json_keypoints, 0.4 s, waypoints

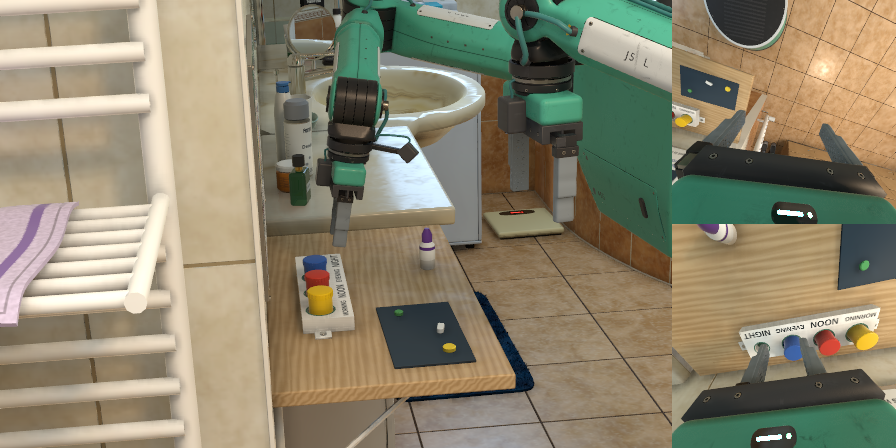R 543 -142 88, 16 -2 -99, 16 99 0, 45. L 418 342 280, 0 0 -100, 0 100 0, 110. Camera 893 1429 661, -20 -92 -33, -97 23 -5
{"right": {"points": [523.4, -139.0, 206.5, 537.9, -174.3, 88.1, 548.3, -109.6, 88.2]}, "left": {"points": [418.8, 341.8, 399.9, 418.4, 406.8, 279.9, 418.5, 276.8, 279.9]}}

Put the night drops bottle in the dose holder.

{"right": {"points": [371.6, -162.6, 213.6, 386.6, -195.0, 95.2, 395.9, -136.3, 95.2]}, "left": {"points": [418.8, 341.4, 400.1, 418.5, 406.5, 280.2, 418.7, 276.5, 280.1]}}
